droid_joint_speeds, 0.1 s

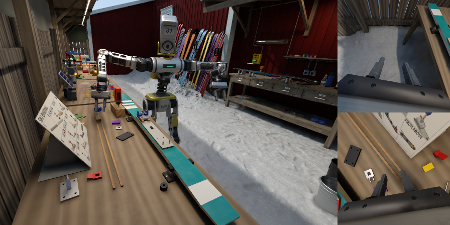R joints 65 119 -93 114 -101 40 27, 266 -574 122, 37 -17 -91, -42 -91 0, 38. L joints 95 48 -98 103 -117 55 -131, 575 171 224, 62 -18 -76, -28 -96 0, 50. Torso joints 459. Base. Camera 1368 -633 515, -83 43 -36, 44 90 6

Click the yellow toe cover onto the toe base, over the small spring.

[0.00, -0.17, -0.16, -0.25, -0.60, 0.22, 1.66, 0.66, 0.00, 0.00, 0.00, 0.01, 0.00, 0.00, 0.00, 0.54, 0.001, 0.000, 0.000, 0.00]
